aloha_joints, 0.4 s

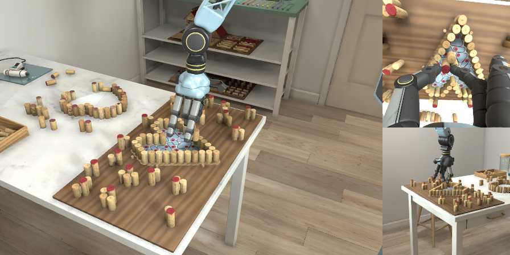R joints 49 56 23 104 -40 28 -69, 610 -333 123, 1 2 -100, 35 94 2, 17, tips 0 -23 176, 30 103 173, 0 18 178, -30 103 173. Torso joints 651. Camera 534 640 722, 7 -84 -54, -99 -10 2
[0.862, 0.974, 0.401, 1.819, -0.693, 0.491, -1.210, 0.11, 0.000, -0.023, 0.176, 0.030, 0.103, 0.173, 0.000, 0.018, 0.178, -0.030, 0.103, 0.173, 0.651]

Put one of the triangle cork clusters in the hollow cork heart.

[0.832, 0.983, 0.387, 1.805, -0.716, 0.522, -1.227, 0.01, 0.000, -0.017, 0.174, 0.030, 0.108, 0.170, 0.000, 0.009, 0.175, -0.030, 0.108, 0.170, 0.651]
